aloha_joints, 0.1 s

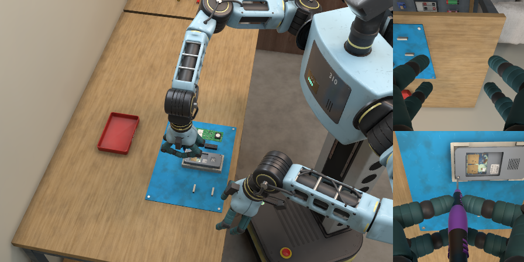R joints 103 14 -110 78 -73 76 88, 513 -31 87, -1 2 -100, -87 49 2, 3, tips 19 -10 108, 19 9 108, -19 5 106, -19 -5 106. L joints 125 67 -118 120 96 -68 -68, 475 231 173, 31 -17 -94, 48 88 0, 65, tips 19 41 131, 19 -41 131, -19 -41 131, -19 41 131. Torso joints 657. Base. Camera 707 680 1135, -19 -59 -79, -95 31 0
[2.182, 1.174, -2.058, 2.093, 1.671, -1.195, -1.184, 0.59, 0.019, 0.041, 0.131, 0.019, -0.041, 0.131, -0.019, -0.041, 0.131, -0.019, 0.041, 0.131, 1.793, 0.248, -1.927, 1.355, -1.270, 1.319, 1.541, 0.03, 0.019, -0.010, 0.108, 0.019, 0.009, 0.108, -0.019, 0.005, 0.106, -0.019, -0.005, 0.106, 0.657, 0.000, 0.000, 0.000]

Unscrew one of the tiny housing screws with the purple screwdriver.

[2.182, 1.174, -2.058, 2.093, 1.672, -1.195, -1.184, 0.59, 0.019, 0.041, 0.131, 0.019, -0.041, 0.131, -0.019, -0.041, 0.131, -0.019, 0.041, 0.131, 1.825, 0.252, -1.979, 1.354, -1.246, 1.282, 2.190, 0.00, 0.019, 0.000, 0.101, 0.020, -0.008, 0.093, -0.019, -0.008, 0.094, -0.019, 0.009, 0.094, 0.657, 0.000, 0.000, 0.000]
